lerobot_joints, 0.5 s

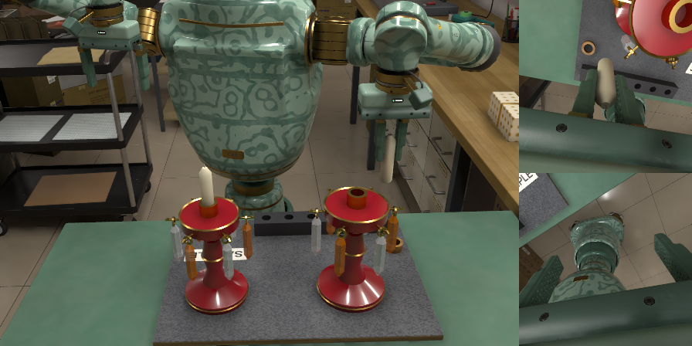R joints 136 40 -97 115 -95 116 -144, 383 -151 322, 0 0 -100, 0 -100 0, 110. L joints 112 72 -85 106 150 -136 -78, 433 396 250, 0 0 -100, 28 -96 0, 20. Torso joints 301. Base. Camera 1252 421 670, -83 -26 -50, -29 96 -3
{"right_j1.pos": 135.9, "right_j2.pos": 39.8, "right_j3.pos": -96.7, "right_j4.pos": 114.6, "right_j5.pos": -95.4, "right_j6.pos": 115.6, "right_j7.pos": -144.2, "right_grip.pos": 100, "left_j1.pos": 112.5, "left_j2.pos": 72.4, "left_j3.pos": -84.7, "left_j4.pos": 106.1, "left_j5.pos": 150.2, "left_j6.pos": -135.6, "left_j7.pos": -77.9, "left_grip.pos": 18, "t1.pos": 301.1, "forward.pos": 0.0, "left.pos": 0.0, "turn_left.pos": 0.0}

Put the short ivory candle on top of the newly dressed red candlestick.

{"right_j1.pos": 135.9, "right_j2.pos": 39.8, "right_j3.pos": -96.6, "right_j4.pos": 114.6, "right_j5.pos": -95.3, "right_j6.pos": 115.6, "right_j7.pos": -144.1, "right_grip.pos": 100, "left_j1.pos": 114.4, "left_j2.pos": 54.1, "left_j3.pos": -84.2, "left_j4.pos": 83.7, "left_j5.pos": 152.2, "left_j6.pos": -140.7, "left_j7.pos": -78.5, "left_grip.pos": 11, "t1.pos": 301.2, "forward.pos": 0.0, "left.pos": 0.0, "turn_left.pos": 0.0}
